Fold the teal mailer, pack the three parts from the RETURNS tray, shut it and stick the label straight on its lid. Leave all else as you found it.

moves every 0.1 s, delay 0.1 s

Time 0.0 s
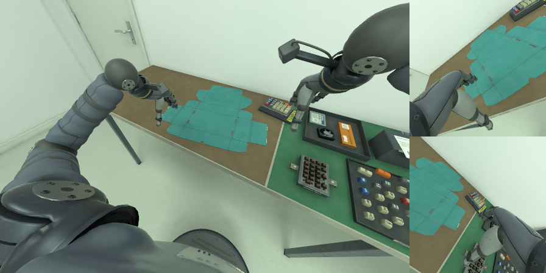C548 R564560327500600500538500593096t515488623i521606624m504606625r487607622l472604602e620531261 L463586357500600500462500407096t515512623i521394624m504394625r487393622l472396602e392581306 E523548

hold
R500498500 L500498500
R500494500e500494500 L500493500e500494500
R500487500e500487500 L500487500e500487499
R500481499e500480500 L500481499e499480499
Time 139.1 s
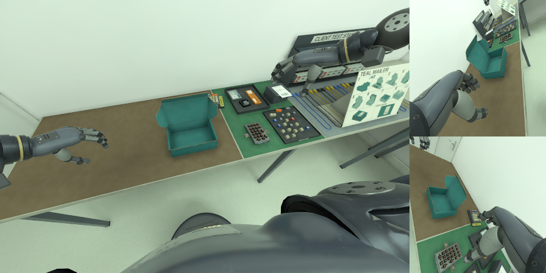C553 R572568355486598510419483556093t515492624i521600626m504601625r487602621l472600605e631520267 L412596305513598516438521425052t515486624i521420625m504420625r487419622l473417609e367567206 E485554

hold
hold
hold
R500500499
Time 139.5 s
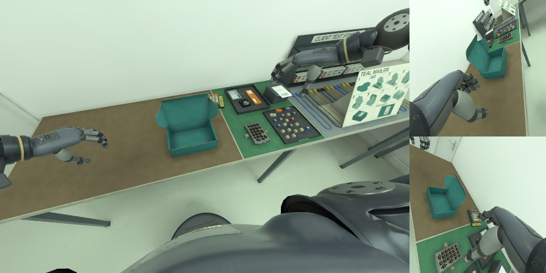C553 R571568355486598510419483556093t515492624i521600626m504601625r487602621l472600605e630520266 L412597305513598516438521425052t515486624i521420625m504420625r487419622l473417609e367567205 E485554

R501500498 L500500500
hold
hold
hold
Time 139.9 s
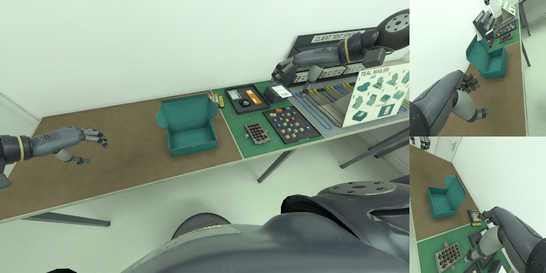C553 R572568354486598510419483556093t515492624i521600626m504601625r487602621l472600605e630520266 L412597305513598516438521425052t515486624i521420625m504420625r487419622l473417609e367567205 E485554

hold
R500500500
B501500504
B501500510
B502500519
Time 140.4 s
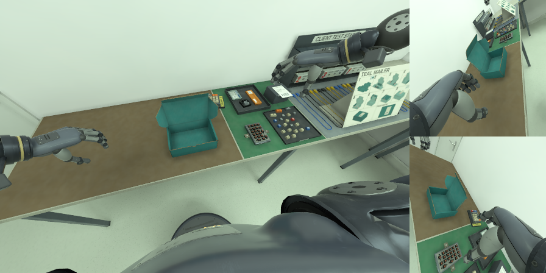C553 R572568354486598510419483556093t515492624i521600626m504601625r487602621l472600605e631520265 L411597305513598516438521425052t515486624i521420625m504420625r487419622l473417609e367567206 E485554

B504500527
R498499500 L499500499 B505500535
R498500501 B506500542
B507500548
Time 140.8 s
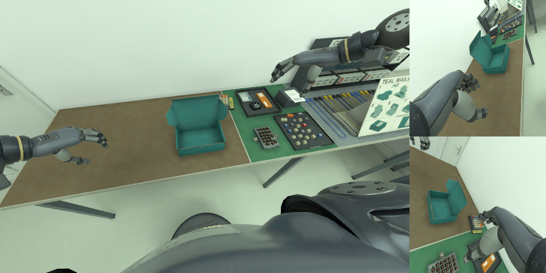C553 R571568354486598510419483556093t515492624i521600626m504601625r487602621l472600605e631520264 L411597304513598516438521425052t515486624i521420625m504420625r487419622l473417609e367567207 E485554

B508500554
B508500561
R499500501 L499500500 B509501567
B510501571
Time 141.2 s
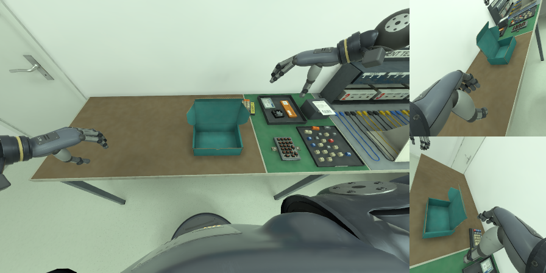C553 R571568354486598510419483556093t515492624i521600626m504601625r487602621l472600605e632520262 L411597304513598516438521425052t515486624i521420625m504420625r487419622l473417609e367567208 E485554

B510501574
R499500500 B510501577
L500500499 B511501581
B512501583
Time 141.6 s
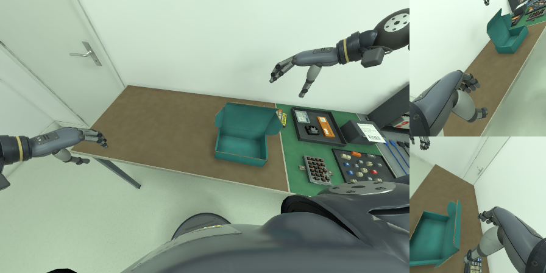C553 R571568355486598510419483556093t515492624i521600626m504601625r487602621l472600605e632520262 L411597304513598516438521425052t515486624i521420625m504420625r487419622l473417609e367567208 E485554

B512501585
B512501586
B512501586
B512501584
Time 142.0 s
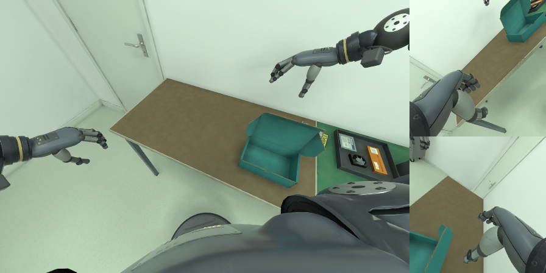C553 R571568354486599510419483556093t515492624i521600626m504601625r487602621l472600605e632520261 L411597304513598516438521425052t515486624i521420625m504420625r487419622l473417609e367567208 E485554

B511501583
B511501581
B511501578
B510501574
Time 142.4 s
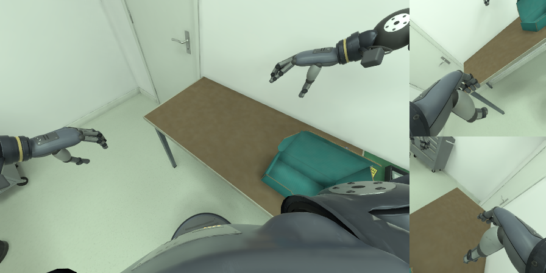C553 R571568355486599510419483556093t515492624i521600626m504601625r487602621l472600605e632520262 L411597304513598516438521425052t515486624i521420625m504420625r487419622l473417609e367567208 E485554

B510501570
B509501565
B508501560
B507501554
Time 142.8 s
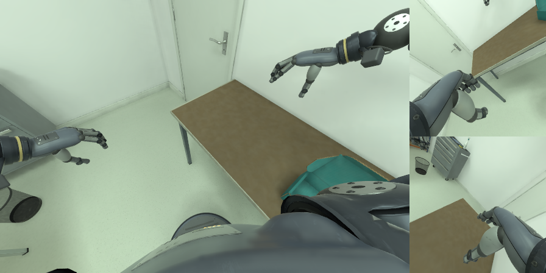C553 R571568354486599510419483556093t515492624i521600626m504601625r487602621l472600605e632520263 L411597304513598516438521425052t515486624i521420625m504420625r487419622l473417609e367567207 E485554

R501499499 B507501547
B506501540
B504501533
R501500499 L501500500 B503501526
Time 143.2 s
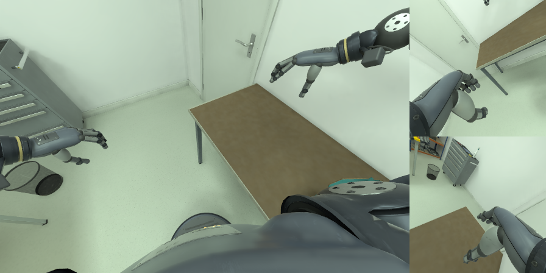C553 R571568354486599510419483556093t515492624i521600626m504601625r487602621l472600605e631520266 L411597304513598516438521425052t515486624i521420625m504420625r487419622l473417609e367567205 E485554

B503501519
R501500499 L501499500 B502501511
R501500500 L501500501 B499501504
B494501502
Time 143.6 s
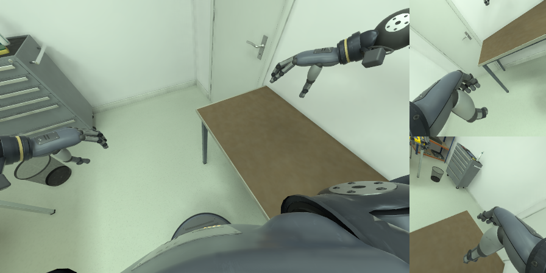C553 R571568354486599510419483556093t515492624i521600626m504601625r487602621l472600605e631520266 L412597304513598516438521425052t515486624i521420625m504420625r487419622l473417609e367567205 E485554

B486500505
B478500509
B470500513
B463500517
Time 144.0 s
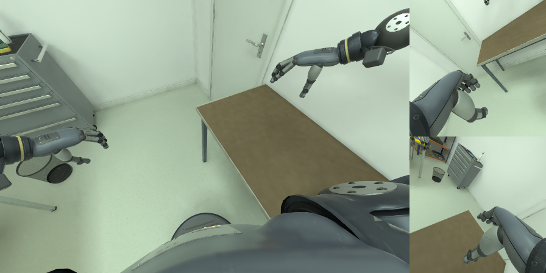C553 R572568354486599510419483556093t515492624i521600626m504601625r487602621l472600605e630520266 L412597304513598516438520425052t515486624i521420625m504420625r487419622l473417609e367567206 E485554

L500499499 B456499520
B450499522
L500499498 B444499522
B439498523
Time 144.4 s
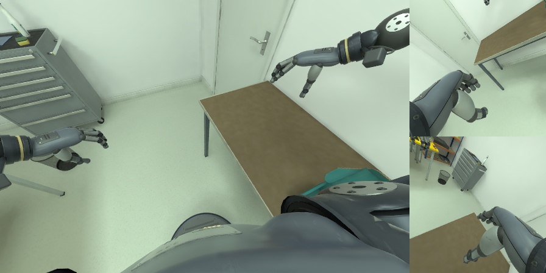C553 R572568354486599510419483556093t515492624i521600626m504601625r487602621l472600605e630520267 L412597304513598516438521425052t515486624i521420625m504420625r487419622l473417609e366567208 E485554

B435498525
R500500499 B432498525
B429498524
B427497526
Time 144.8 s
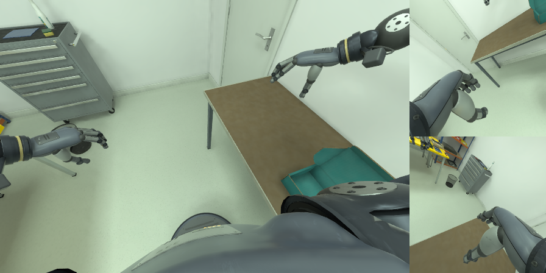C553 R571568354486599510419483556093t515492624i521600626m504601625r487602621l472600605e630520268 L412597304513598516438521425052t515486624i521420625m504420625r487419622l473417609e366567210 E485554

B427497525
B427497523
B428498521
B430498521
